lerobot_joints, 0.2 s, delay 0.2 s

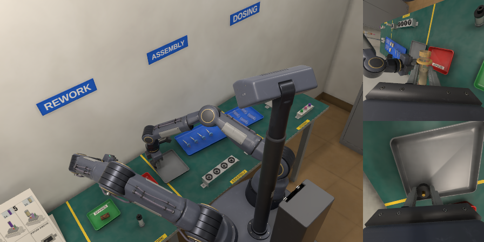R joints -18 80 24 49 -45 70 -33, 577 90 820, -1 0 -100, -98 17 1, 33. L joints 23 43 3 66 18 88 -19, 521 276 978, -14 -70 -70, -12 72 -69, 24. Torso joints 512. Base. Camera -320 489 1985, 62 -41 -67, -62 -78 -10
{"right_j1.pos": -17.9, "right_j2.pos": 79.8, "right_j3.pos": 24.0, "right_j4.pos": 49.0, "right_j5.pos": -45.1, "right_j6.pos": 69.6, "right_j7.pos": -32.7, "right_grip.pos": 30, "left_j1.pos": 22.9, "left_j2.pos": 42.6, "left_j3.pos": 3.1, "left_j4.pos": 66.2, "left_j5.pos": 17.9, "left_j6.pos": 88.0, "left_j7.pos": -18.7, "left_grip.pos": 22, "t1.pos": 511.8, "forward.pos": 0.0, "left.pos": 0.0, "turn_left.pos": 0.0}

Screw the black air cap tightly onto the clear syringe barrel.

{"right_j1.pos": -18.8, "right_j2.pos": 74.9, "right_j3.pos": 25.2, "right_j4.pos": 50.2, "right_j5.pos": -44.0, "right_j6.pos": 73.6, "right_j7.pos": -35.9, "right_grip.pos": 21, "left_j1.pos": 22.9, "left_j2.pos": 42.6, "left_j3.pos": 3.1, "left_j4.pos": 66.2, "left_j5.pos": 17.9, "left_j6.pos": 87.9, "left_j7.pos": -18.7, "left_grip.pos": 15, "t1.pos": 511.9, "forward.pos": -0.1, "left.pos": -0.1, "turn_left.pos": 0.0}
